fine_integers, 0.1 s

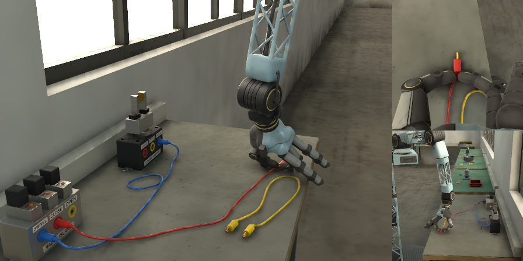R 268 -566 7, -31 -39 -87, -85 52 7, 5, tips 0 -17 157, 30 121 160, 0 11 160, -30 121 160. Camera 499 535 514, 1 -94 -34, -100 -1 0
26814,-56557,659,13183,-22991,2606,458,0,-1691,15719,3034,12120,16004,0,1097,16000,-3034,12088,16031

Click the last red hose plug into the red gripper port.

26735,-56514,545,13171,-22982,2564,0,0,-1197,15497,3034,11347,16580,0,136,15431,-3034,11312,16609
